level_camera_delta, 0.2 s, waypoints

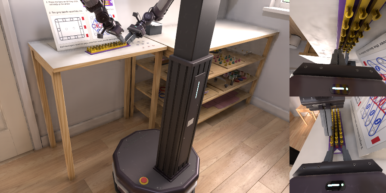R -86 397 1327, -58 57 -58, -71 -1 71, 27. L -108 372 1268, 48 74 48, -71 0 71, 1. Base. Camera 1216, 3 51 86, 100 -7 0

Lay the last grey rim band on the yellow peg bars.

R504512498502500497500 L497503503499500500504 B500500500
